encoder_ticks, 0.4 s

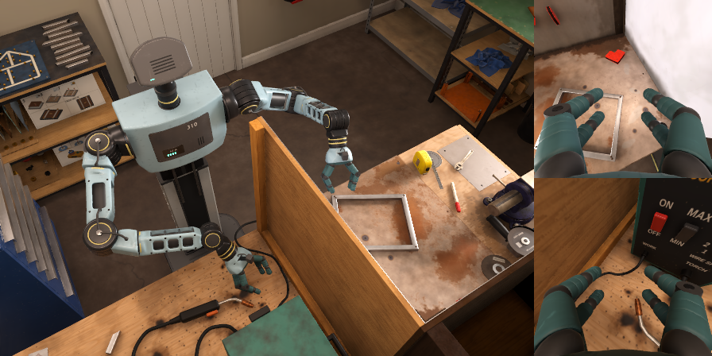R joints 76 26 -96 98 -143 50 -32, 564 39 165, 60 39 -70, 55 -84 0, 55, tips 19 -36 131, 19 36 131, -19 36 131, -19 -36 131. L joints -23 49 44 126 75 -77 77, 444 407 274, 67 -24 -70, -34 -94 0, 52, tips 19 34 131, 19 -34 131, -19 -35 131, -19 35 131. Torso joints 857. Base. Camera 1044 -159 1454, -52 25 -82, 46 89 -2
2912,2338,960,3161,427,2611,1684,55,19,-36,131,19,36,131,-19,36,131,-19,-36,131,1788,2610,2547,3476,2906,1173,2920,52,19,34,131,19,-34,131,-19,-35,131,-19,35,131,857,0,0,2048

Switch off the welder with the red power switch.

2956,2460,949,3299,538,2601,1579,55,19,-35,131,19,35,131,-19,36,131,-19,-35,131,1789,2611,2545,3473,2906,1174,2919,52,19,34,131,19,-34,131,-19,-35,131,-19,34,131,857,0,0,2048
